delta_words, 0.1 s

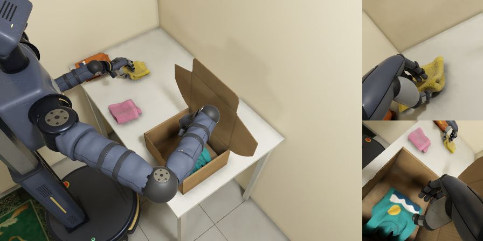R 31 973 625, 8 99 -11, -61 14 78, 36, tips 15 21 124, 21 72 126, 4 72 125, -13 73 121, -28 74 109. L -278 1113 1121, 34 92 20, -55 36 -75, 26, tips 15 -28 124, 21 -68 126, 4 -69 126, -13 -67 123, -29 -68 111. Base. Camera 1933, 0 81 59, 100 0 0

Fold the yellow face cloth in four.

R left 5 down 10 away 6 tipaway 1 open 1t500500500i500500500m500500500r500500500l500500500 L left 1 up 3 near 1 open 25t500515500i500488499m500490499r501490499l501487499 B500500500
